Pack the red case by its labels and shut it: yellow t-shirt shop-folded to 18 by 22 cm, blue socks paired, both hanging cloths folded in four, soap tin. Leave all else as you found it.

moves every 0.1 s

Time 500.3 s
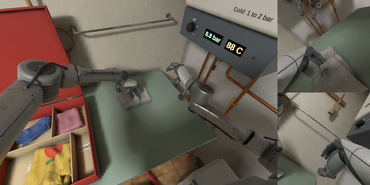C546 R547614396471564571475423559040t514523634i525578635m506579635r489579631e621614278 L492655392503600501409503459011t518457630i524431634m507428634r488427631e427561320 E488546

Lt500490497i499509498r500504500
Lt500489496i499510497m500505499r500504500
Lt500488495i499511497m500505499r500504500
Lt500488495m500506499
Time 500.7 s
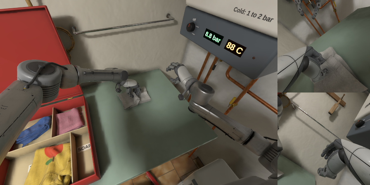C546 R547614396471564571475423559040t514523634i525578635m506579635r489579631e621614278 L492655392503600501409503459008t518456630i524432634m507431633r488432631e427561320 E488546

Lt500488495
Lt500488495i499511497
Lt500487495r500502500
Lt500487495i499512497m499505499
Lt500487495
Lt500486495m500506499
Lt501486494i499512496r500502500
Lt501485494
Lt501485494i499513496m500506498
Lt501485494
Lt501485494
Lt501485494r500501500
Lt501485494
Lt501485494
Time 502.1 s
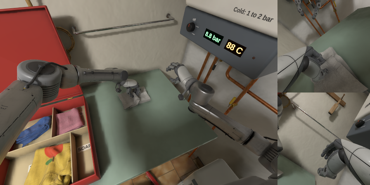C546 R547614396471564571475423559040t514523634i525578635m506579635r489579631e621614278 L492655392503600501409503459007t518456631i524433635m507433634r488436632e427560320 E488546

Lt501485494
Lt501485494m499506498
L499501497t501485494r500501500
L498497497t501485494
L498493498t501484494m500506498
L499490498t501484494
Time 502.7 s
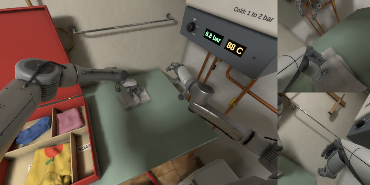C546 R547614396471564571475423560040t514523634i525578635m506579635r489579631e621614277 L492654392503600501409503459006t518456631i525433635m506434634r488437632e426559320 E488546

L500486498t501484494i499513496m500506498r500501500
L499482498t501484494i498514496
L499479498t501484493m500507498
L499479498t501483493i498514495r500502500e500485501
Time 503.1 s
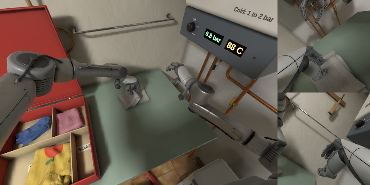C546 R547614396471564571475423559040t514523634i525578635m506579635r489579631e621614277 L492647392502600501409503459006t518456632i524434635m506434635r488437632e425553320 E488546

L499480497t501483493i499515495m500507498
L499479498t501482493
L499484498t501482492m500507497
L499491498t501482492r500501500
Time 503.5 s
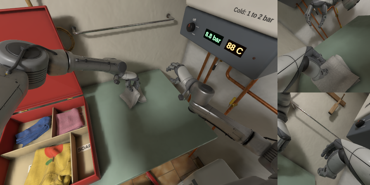C546 R547614396471564571475423559040t514523634i525578635m506579635r489579631e621614277 L492640392502600501409503459006t518456632i525434635m507434635r488439632e423546320 E488546

L499497498t501482492i498515495m499508497
Lt501482492
Lt501482492
Lt502481492
Lt502481492
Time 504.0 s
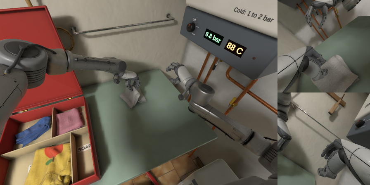C546 R547614396471564571475423559040t514523634i525578635m506579635r489579631e621614277 L492639392502600501409503459005t518456632i525434636m506435635r488440632e423546320 E488546

L499495498t502481492
L499482498t502481492r500501500
L498469497t502481492
L497464496500501501500t502481492e496477498
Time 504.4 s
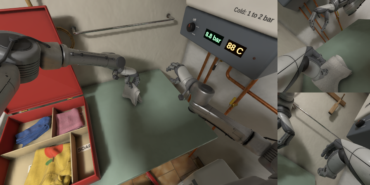C546 R547615396471564571475423559040t514523634i525578635m506579635r489579631e621614277 L491631391502600501409503459005t518456632i525434636m506435635r488440632e421541319 E488546

L495465494t502481492e496477498
L493467492t502481492e492478496
L489469490t502481492e488478494
L484472487499501500500t502481492
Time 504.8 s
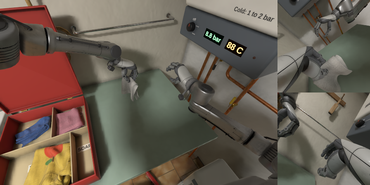C546 R547614396471564571475423559040t514523634i525578635m506579635r489579631e621614277 L488617388501600501408502460005t518456632i525434636m506435635r488441632e417528317 E488546

L480476484t502481492
L476480483t502481492
L474484481500501501500t502481492
L474486481t502481492e478486487
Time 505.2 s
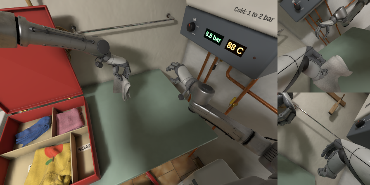C546 R547614396471564571475423559040t514523634i525578635m506579635r489579631e621614277 L478609381501600501408501461005t518456632i525434636m506435635r488441632e407519312 E488546

L473488481t502481492e478488487
L472491480t502481492e476492486
L472493480t502481492e477494486
L473495481t502481492
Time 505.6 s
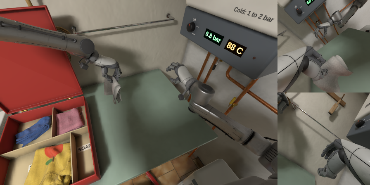C546 R547614396471564571475423559040t514523634i525578635m506579635r489579631e621614277 L466606374501600501408501461005t518456632i525434636m506435635r488441632e397513305 E488546

L476496483499501501500t502481492
L481498486t502481492
L487499490t502481492
L493499494t502481492
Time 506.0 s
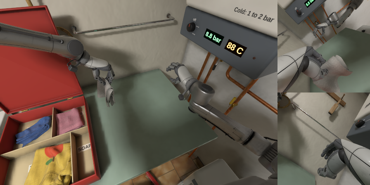C546 R547614396471564571475423559040t514523634i525578635m506579635r489579631e621614277 L459605369500600501408500462005t518456632i525435636m506435635r488441632e390512300 E488546

L498499497499500500500t502481492
Lt502481492
Lt502481492
Lt502481492i498515494
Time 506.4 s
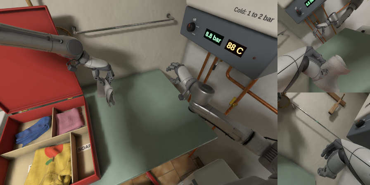C546 R547614396471564571475423560040t514523634i525578635m506579635r489579631e621614277 L459605369500600500408500462005t518456632i525435636m506435635r488441632e389512300 E488546

Lt502481492
Lt502481492
Lt502481492
Lt502481492
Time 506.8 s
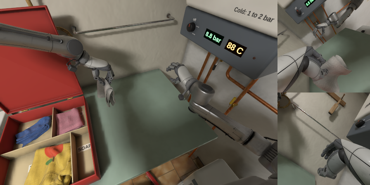C546 R547614396471564571475423559040t514523634i525578635m506579635r489579631e621614277 L459605369500600500408500462005t518456632i525435635m506435635r488441632e389512300 E488546

Lt502481492
Lt502481492
Lt502481492
Lt502481492
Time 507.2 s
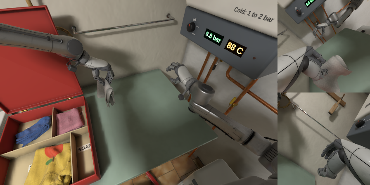C546 R547614396471564571475423559040t514523634i525578635m506579635r489579631e621614277 L459605369500600500408500462005t518456632i525435635m506435635r488441632e389512300 E488546

Lt502481492
Lt502481492
Lt502481492
Lt502481492
